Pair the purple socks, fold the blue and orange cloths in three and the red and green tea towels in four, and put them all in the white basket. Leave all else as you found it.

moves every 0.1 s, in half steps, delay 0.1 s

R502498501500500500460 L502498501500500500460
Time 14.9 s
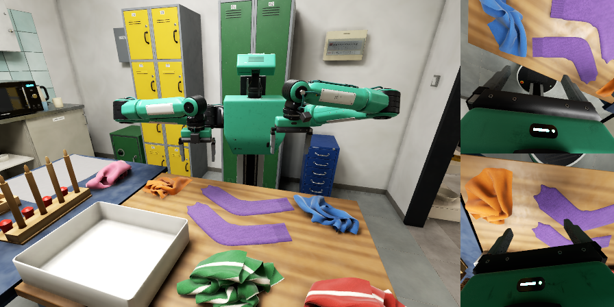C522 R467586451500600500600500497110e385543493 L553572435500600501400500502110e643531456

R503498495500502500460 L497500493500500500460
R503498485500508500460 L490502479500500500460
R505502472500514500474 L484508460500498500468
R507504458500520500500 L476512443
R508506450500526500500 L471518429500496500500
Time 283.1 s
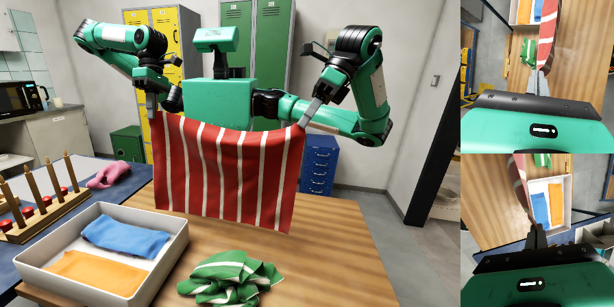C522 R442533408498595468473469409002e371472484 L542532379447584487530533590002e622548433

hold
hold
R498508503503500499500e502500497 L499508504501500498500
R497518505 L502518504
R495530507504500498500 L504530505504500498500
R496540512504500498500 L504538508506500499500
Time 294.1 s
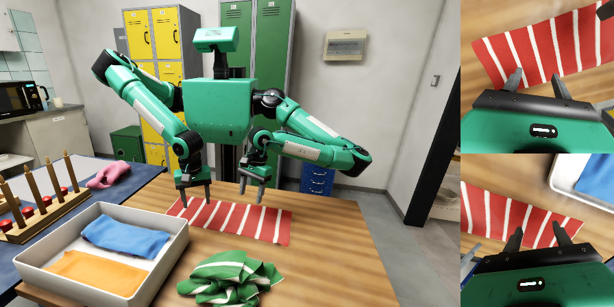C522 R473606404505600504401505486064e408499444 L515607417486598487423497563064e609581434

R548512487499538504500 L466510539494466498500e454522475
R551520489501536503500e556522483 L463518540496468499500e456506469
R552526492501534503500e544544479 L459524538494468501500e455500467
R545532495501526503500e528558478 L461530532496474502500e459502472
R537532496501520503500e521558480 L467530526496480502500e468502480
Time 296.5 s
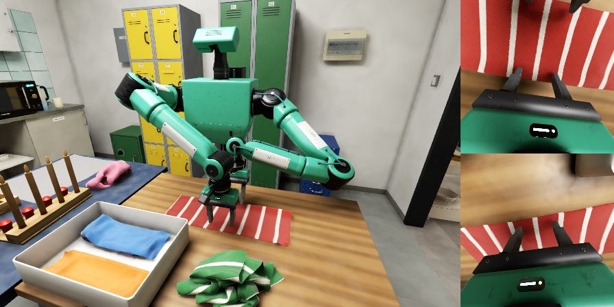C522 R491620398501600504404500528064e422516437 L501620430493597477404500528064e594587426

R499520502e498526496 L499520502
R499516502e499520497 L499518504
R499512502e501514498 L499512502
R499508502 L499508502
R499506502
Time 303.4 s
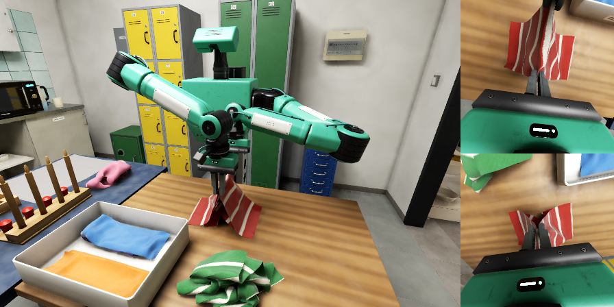C522 R490586394499600499404500528010e416499442 L501586426492596472404500528005e590549410

R493444485496500499500 L492444487496500502500e503444495
R491446484494500501500 L490444483497500501500e498456496
R489446480 L488444479497500501500e498454496
R489448478497500501500 L488448479494500501500e498448499
R485448475497500501500 L487448477494500501500e500452500
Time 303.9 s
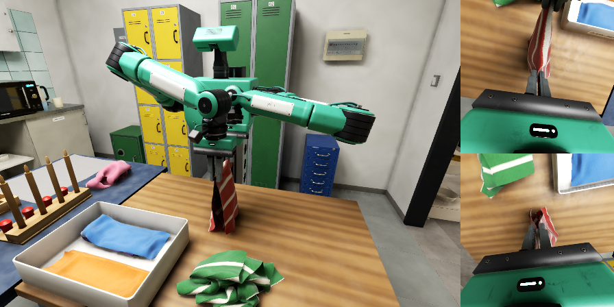C522 R488573390499600496404500528010e416494444 L499573422491595469404500528005e590537409

R484448474494500501500 L485448475496500502500
R482454473494500501500 L485452473496500502500
R482454470494500501500 L483454469494500501500
R479456466496500502500 L479456466494500501500
R476460464494500501500 L475460466494500501500
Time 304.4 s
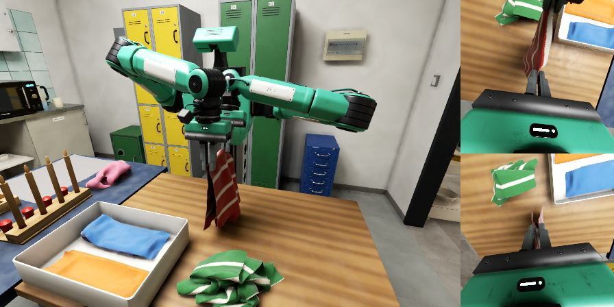C522 R484561382498600492404500528010e416491446 L495561413490593466404500528005e588528408

R472466464494500501500 L472466464494500501500
R467470463494500501500 L467470463494500501500
R463476462496500502500 L464474463494500501500
R460480463496500502500 L460478463
R458484466494500501500 L459482464496500502500
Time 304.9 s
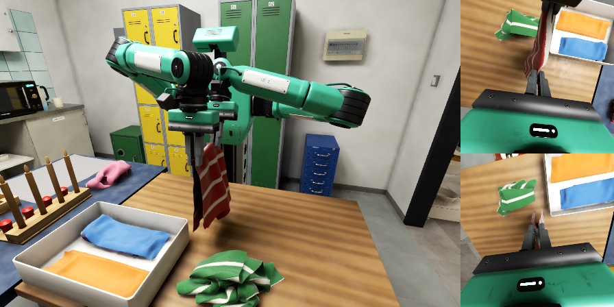C522 R475552370496599488404500528010e415491446 L486552402489592462404500528005e580524406

R457484468 L458484466496500502500
R462488471497500501500 L462488471494500501500
R468492476497500501500 L467492477
R476496481 L475496483
R484498489497500501500 L484496489
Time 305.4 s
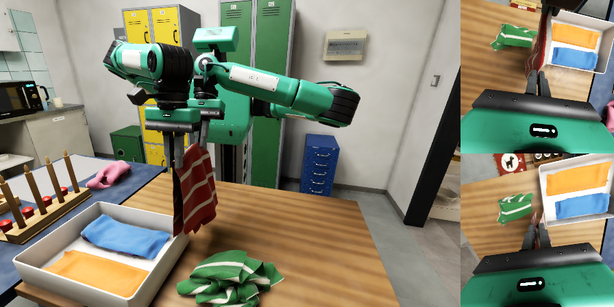C522 R466550362496599486404500528010e414492446 L477550394488591460404500528005e573523404

R491498496 L491496496
hold
hold
hold
hold
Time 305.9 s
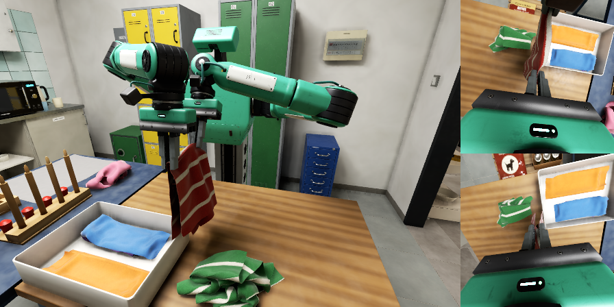C522 R465550361496599485404500528010e413493446 L476550393488591460404500528005e571523403

hold
hold
hold
hold
hold
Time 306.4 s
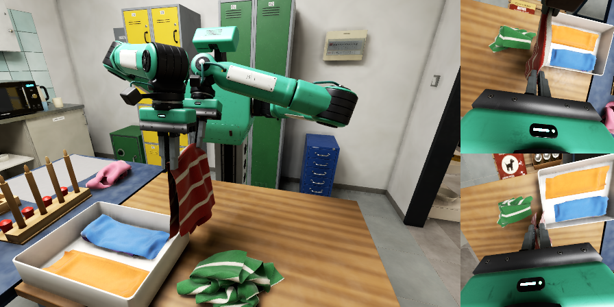C522 R465550361496599485404500528010e413493446 L476550393488591460404500528005e571523403

hold
hold
hold
hold
hold
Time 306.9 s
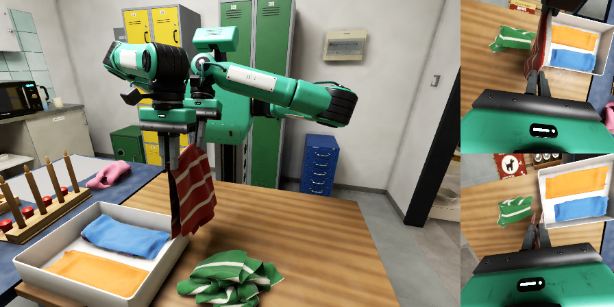C522 R465550361496599485404500528010e413493446 L476550393488591460404500528005e571523403

hold
hold
hold
hold
hold
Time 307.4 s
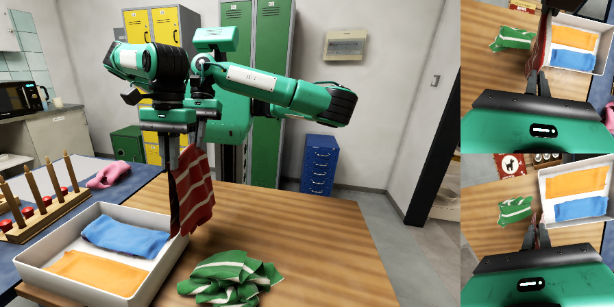C522 R465550361496599485404500528010e413493446 L476550393488591460404500528005e571523403

hold
hold
hold
R491498499 L491498499
R482498495 L483498493
R472498488 L472500488497500501500e478492497
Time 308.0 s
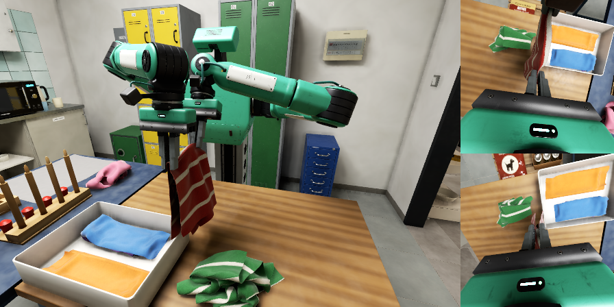C522 R464550360496599485404500528010e413493445 L475550392488591460404500528005e570523403

R465498483 L465500483e476494496
R460500480497500501500 L460498480
R457500478 L457498478497500501500
R455502477497500501500 L455500477
R457504475497500501500 L457502475
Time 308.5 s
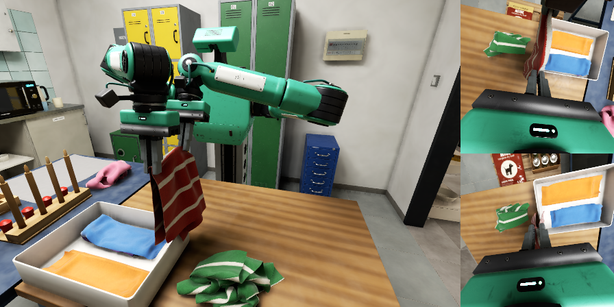C522 R456550355496599484404500528010e411496445 L466550387488590458404500528005e563522402

R458504473496500502500 L460504473497500501500
R462506471 L462506471496500502500
R469516471497500501500 L468514473
R477526474 L477526474
R482536480 L483536479
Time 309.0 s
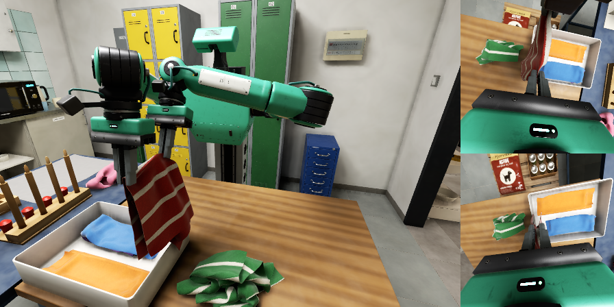C522 R445553347495598482404500528010e411501443 L456553379487589457404500528005e554523401

R487542486 L487542484
R488544492 L488544492
R485546497 L487544498e494520498
R482544505e492518494 L483542503
R479544510e484514499 L478542507
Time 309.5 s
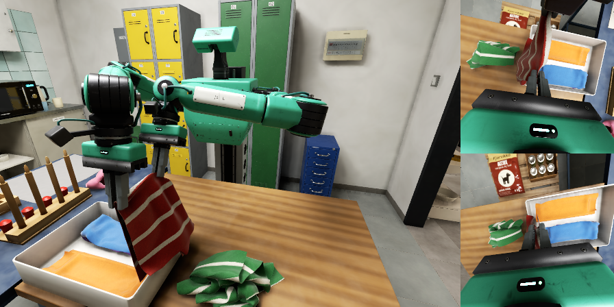C522 R441566343495598482404500528010e410508440 L452565375487589457404500528005e551529400

R476540510e480518498 L476542510
R473540511 L473538511
R470538511499500497500 L470536511498500499500
R471536514499500494500 L469536513498500496500
R468536514499500494500 L469534513499498494500
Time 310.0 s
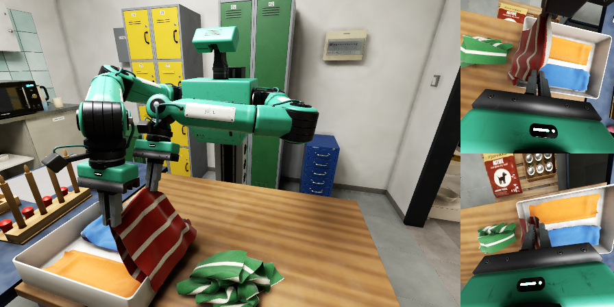C522 R435576344495598482404501528010e403510441 L446575377488589457404500528005e545534400

R467532513499500494500 L468530512499496494500
R465532512499498494500 L467530513499498494500
R464530514500498493500 L465530512499498494500
R464530514 L465528512499498494500
R464528514499500494500 L464526514501498496500
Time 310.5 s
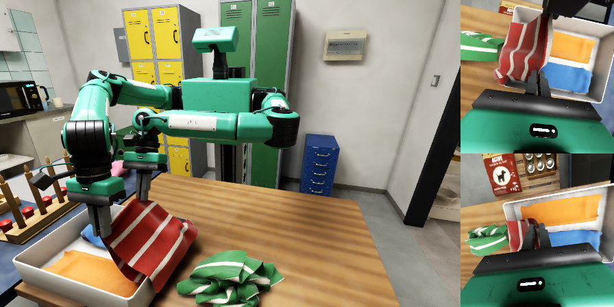C522 R426585347501598481404506527011e392514444 L437584379493589456404506526005e534537401

R464528514499500494500 L464526514501498496500
R464528514500498493500 L464528514499496494500
R465528512500498493500 L465528512499496494500e447506514
R465528512499498494500 L465526512499498494500
R465528512499500494500 L465524512499498494500
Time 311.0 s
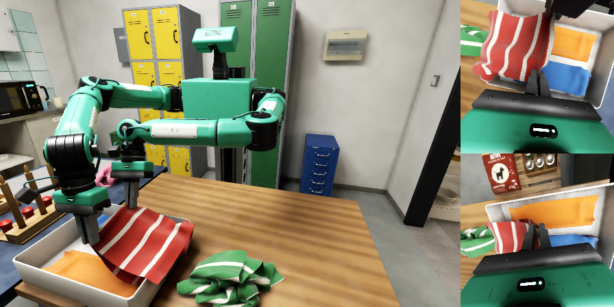C522 R416594350507598482404512526011e383520447 L427593382499590456403510523005e521540404

R467528513500500493500 L467526513499498494500
R465530515500500493500e475522512 L467528513499498494500
R467530513498498492500 L465528512500496493500
R465528512498498492500 L465528512500496493500
R465530512500500493500 L467530513499498494500
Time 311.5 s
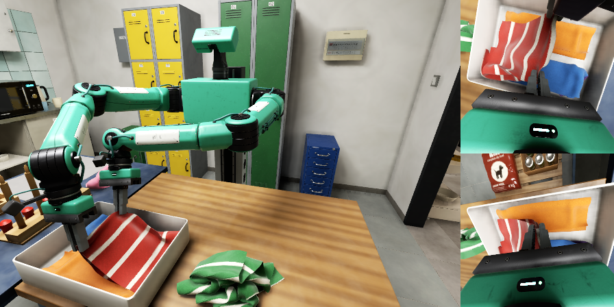C522 R405603354514597481405519525011e373526452 L416601385507590456404517520004e504544410

R466528511499500494500 L468526512497498493500
R468530512497498493500 L468526512497498493500
R467528513498498492500 L468526512499496494500
R467528513500500493500 L468526512499496494500
R473524511499500494500 L472524510499498494500
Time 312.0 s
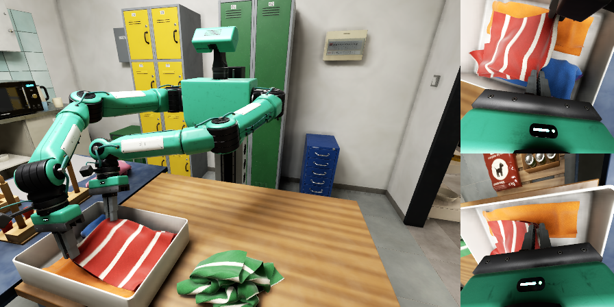C522 R396611356520596481406525524011e368532455 L407608388513589456404523518004e493548417

R477520509499500494500 L477518509499500494500
R483512508 L484512509499498497500
R490510508 L490508508
R497504505500498500500 L496502502500500500500
hold
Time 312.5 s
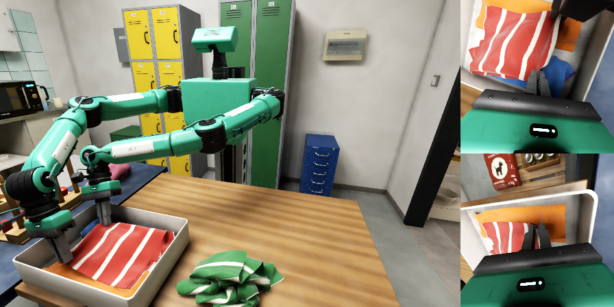C522 R390616358524595480407529524011e365536457 L401613390517588456405526516004e484551424

R502496501500500500500 L503498502
hold
hold
hold
R503496502
R506496502 L504496501
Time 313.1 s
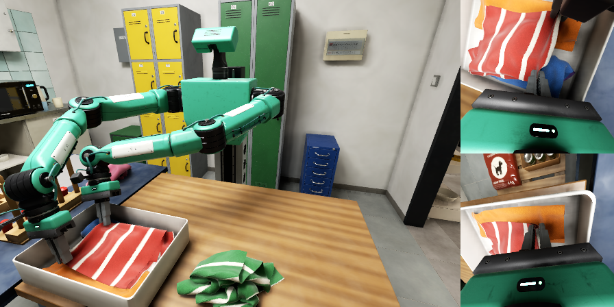C522 R390616358525595481407529524011e365537457 L401614390517588456405527516004e484551425

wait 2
L503498502
hold
R506494502 L507494500
R513488499499500502500 L516490499
R522480496499500504500 L524482497501502503500
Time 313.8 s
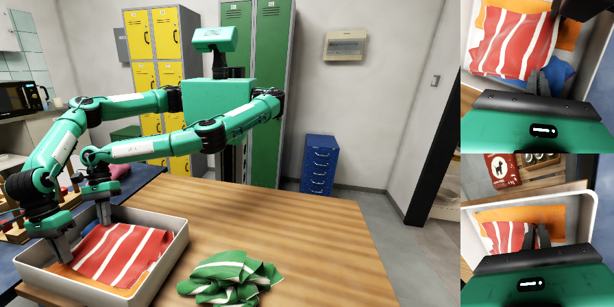C522 R391616358525595481407529524011e365536457 L402613390517588456405527516004e485550423

R532474493501502506500 L532476493501502506500
R538468490502502508500 L538470490500502507500e545482463
R543464491502500508500 L541466490500502507500
R543460491500500510500 L543462491502504508500
R544460489500502510500 L546462490502504508500
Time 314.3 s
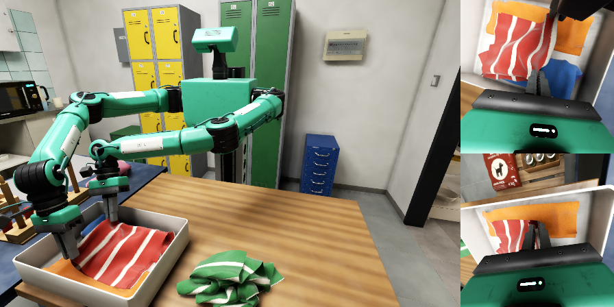C522 R398609355519596481406524524011e369531454 L409607387512589455404522518004e496547415

R544460489502502508500 L546464490500504507500
R546460490500500507500 L544464489500504507500
R544460489499500509500 L542462488502502508500
R543458491500502510500e544472479 L544460489502502508500e554482479
R544460489502502508500e546474479 L544462489501504506500e552480477
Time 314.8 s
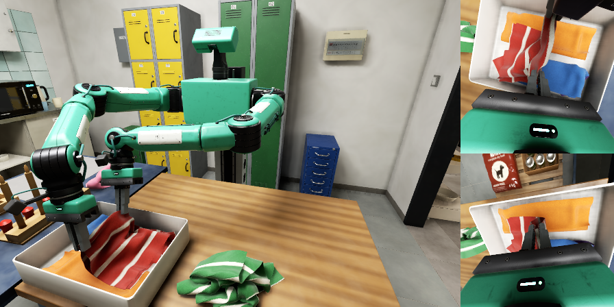C522 R409599352511598481405516525011e377524450 L420598384503590456403514522005e512543407

R544460489500502507500 L544462489501504506500
R544464489500500507500 L545464487501502506500
R545462487500500507500 L545466487500502507500
R545462487500502507500 L545464487500502507500
R546462490500502507500 L545462487499502504500
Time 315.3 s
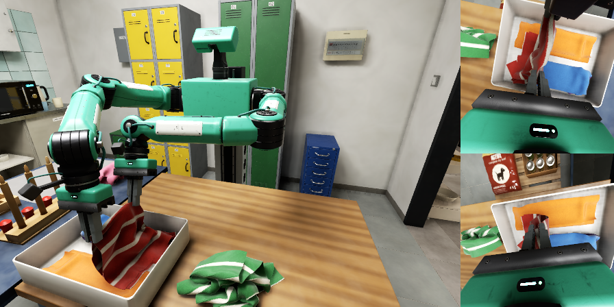C522 R422588348503598481404508527011e390516444 L433587380495590456403507525005e530538401

R543460491500500507500 L543462491499504504500
R540456491500500507500 L540460491500504507500
R536454493500502507500 L536454493500504507500e547480496
R532450495500502507500 L532452495501502506500
R523444499 L523448499501502506500
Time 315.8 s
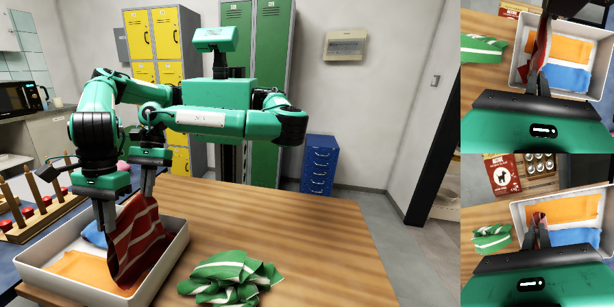C522 R432579346497598482404502528011e399511442 L443578377490589456404502527005e541535400

R518444502501500503500 L516446501
R512440504 L513442502
R512440504 L512440504
R509440504 L511440505
R511440505 L511440505e502466504
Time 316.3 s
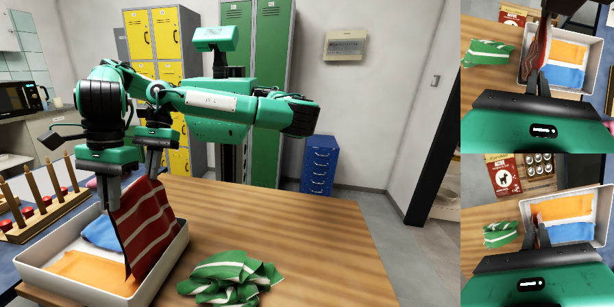C522 R436564345495598482404500528010e405505442 L447564377487589457404500528005e547529400

R513440506 L513442506
R515440510 L513440509
R514440515 L515442513
R515444520 L516444519
R522454525 L522452525
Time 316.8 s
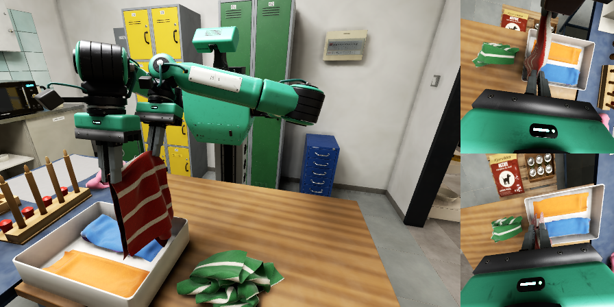C522 R440548347494598482404500528010e409499444 L451549379487589457404500528005e549520401

R530468530 L531466533
R538482536503500499500 L539482534501500498500
R544494538 L545494536504500498500
R549500538504500498500e509486504 L548502536e542502502
R550502537 L548504536503500499500e545496505
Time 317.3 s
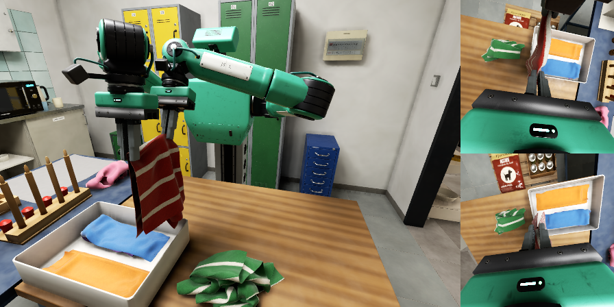C522 R449541354495598483404500528010e409493447 L460541386488590457404500528005e555517402

R550502537503500499500 L549504538504500498500e551478511
R550504537503500499500 L550504537504500498500e553480512
R550504537504500498500 L548502536503500499500e549494510
R548504536 L548504536503500499500e543506508
R548504536 L548506536504500498500e543508508
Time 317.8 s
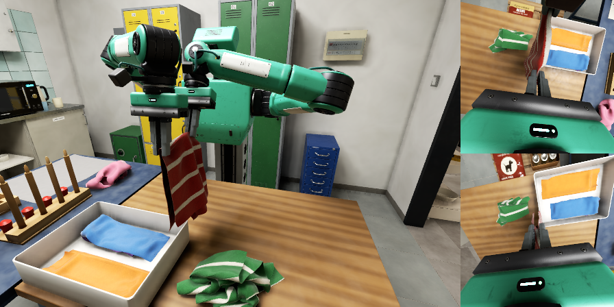C522 R462542363496599486404500528010e412489448 L473543395488591459404500528005e569514404

R548504536503500499500 L548506536504500498500
R547504537504500498500 L547506537
R547508537504500498500 L547506537503500499500
R547510537504500498500 L545508536506500499500
R546512539506500499500 L544512538507500497500
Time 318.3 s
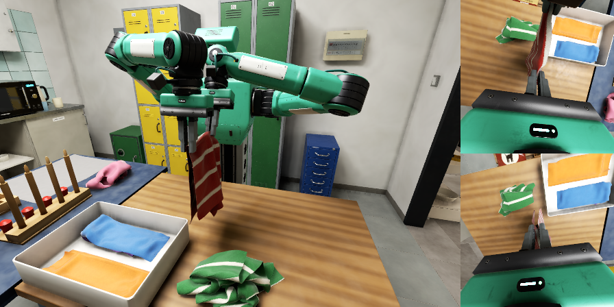C522 R475544372497599488404500529010e415486449 L486545404488592462404500528005e581516407

R542516538506500499500 L543518537507500497500
R542520538504500498500 L543522537
R540522537505500496500 L540524537505500496500
R540526537507500497500 L540526537507500497500
R535526534506500499500 L535526534507500497500
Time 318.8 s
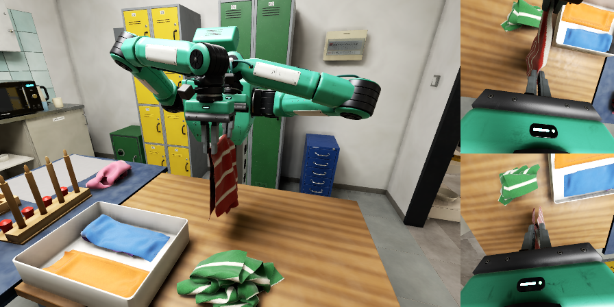C522 R487550382498600493404500528010e419487448 L498550414490594466404500529005e591519411

R531522529504500498500 L531522529
R523516523 L523516523503500499500
R516512519503500499500 L515512517503500499500
R509508511 L508508513
R503502507501500498500
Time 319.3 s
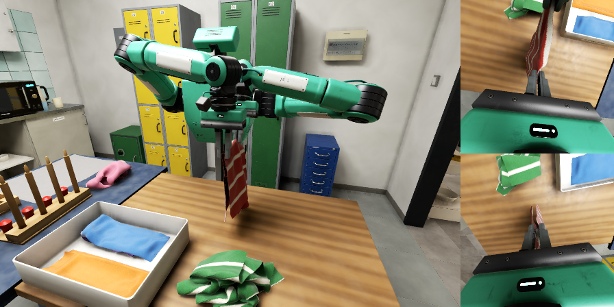C522 R495555388499600496404500529010e423488447 L506556420491595470404500528004e598523414

hold
hold
hold
hold
hold
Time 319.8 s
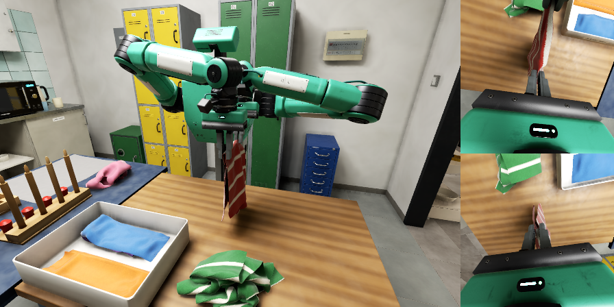C522 R495556389499600497404500529010e423489447 L506556421491595470404500528005e598523414

R496498502 L496498502
L495498504
hold
hold
hold
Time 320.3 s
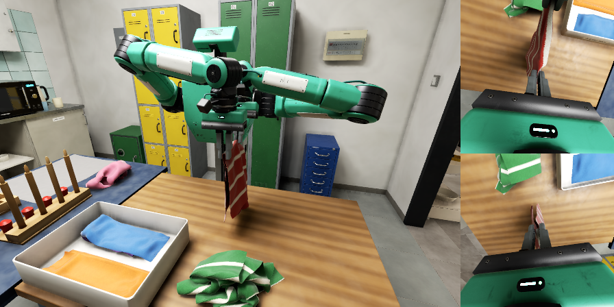C522 R495556388499600497404500529010e422489447 L506556421491595470404500528004e598523414

hold
hold
hold
hold
hold
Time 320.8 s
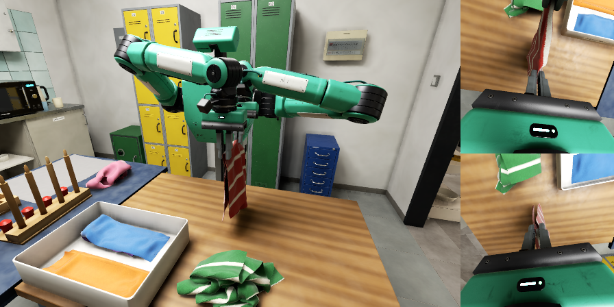C522 R495556389499600497404500529010e422489447 L506556421491595470404500528004e598523414

hold
hold
hold
hold
hold
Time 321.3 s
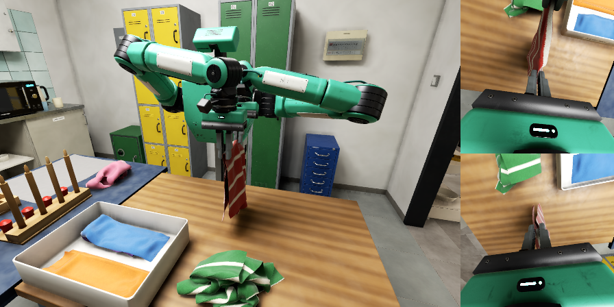C522 R495556389499600497404500529010e422489447 L506556421491595470404500528005e598523414

hold
hold
hold
hold
hold
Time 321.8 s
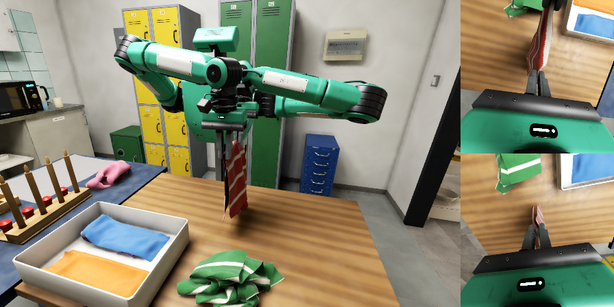C522 R495556389499600497404500529010e422489447 L506556421491595470404500528005e598523414

R501508506 L501506506
R506518509 L504516508503500499500e511506505
R508530513503500499500 L506530512
R506538516 L507538515503500499500
R502548518504500498500 L505548518504500498500
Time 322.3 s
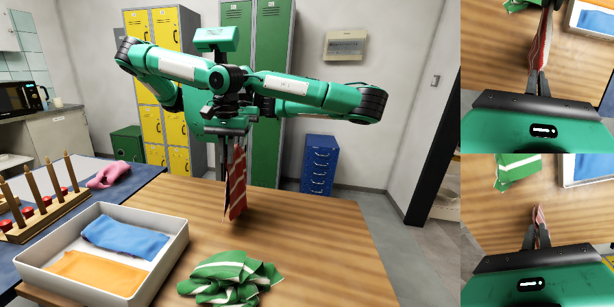C522 R496561390499600498404500529010e423490446 L507561422491595471404500528004e599524415

R496550519504500498500 L498552520504500498500
R488550521504500498500 L488552521503500499500
R478548521 L478546521503500499500
R471546521 L471544521
R468542522501500498500e474510499 L465544522501500498500
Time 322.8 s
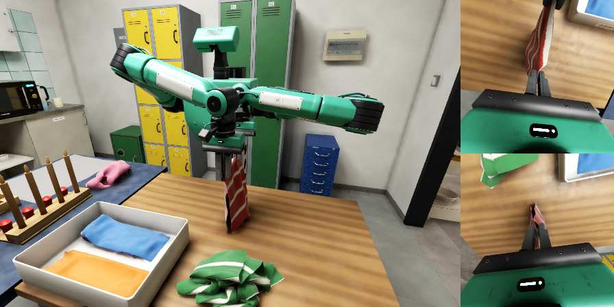C522 R493576395500600501404500528010e417495444 L504576427492596475404500528004e595532411

R466540521502500497500 L464542521499500497500
R464540521501500496500 L465540519501500496500
R460540519499500494500 L461538517499498494500
R459538518499500494500 L460538516499498494500e437516479
R459534518499500494500 L459536518499498494500
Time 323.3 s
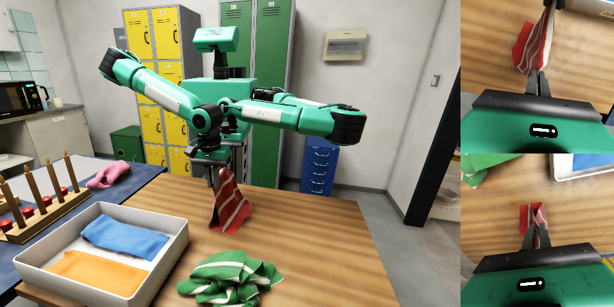C522 R484586399504600501404504528011e409497444 L495586431496597475404503527004e582537405

R459534518499500494500 L459534518499500494500
R457534517499500494500 L457534517499500494500
R457532514499500494500 L455534515
R457534514499500494500 L455534515499498497500
R457534517499500494500 L458534515499498494500
